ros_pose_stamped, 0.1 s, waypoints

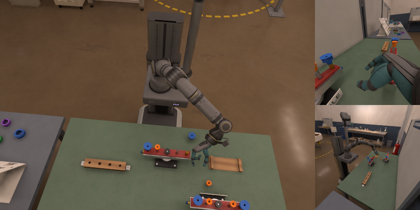R 581 234 141, 76 6 -65, 8 -100 0, 22, tips 13 15 105, 13 64 106, 5 36 62. Base. Camera 900 58 1109, -54 -5 -84, -11 99 1
pose: {position: {x: 0.5809, y: 0.2343, z: 0.1410}, orientation: {x: -0.907, y: -0.034, z: -0.419, w: 0.017}}
gripper: {position: 0.0219}
thumb: {thumb_x: 0.0126, thumb_y: 0.0154, thumb_z: 0.1046}
index: {index_x: 0.0129, index_y: 0.0636, index_z: 0.1056}
middle: {middle_x: 0.0048, middle_y: 0.0362, middle_z: 0.0623}
base: {forward: 0.0000, left: 0.0000, turn_left: 0.000}

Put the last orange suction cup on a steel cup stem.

pose: {position: {x: 0.5912, y: 0.2603, z: 0.1095}, orientation: {x: -0.899, y: -0.109, z: -0.421, w: 0.052}}
gripper: {position: 0.0226}
thumb: {thumb_x: 0.0117, thumb_y: 0.0146, thumb_z: 0.1046}
index: {index_x: 0.0128, index_y: 0.0649, index_z: 0.1055}
middle: {middle_x: 0.0052, middle_y: 0.0363, middle_z: 0.0620}
base: {forward: -0.0001, left: 0.0000, turn_left: 0.000}
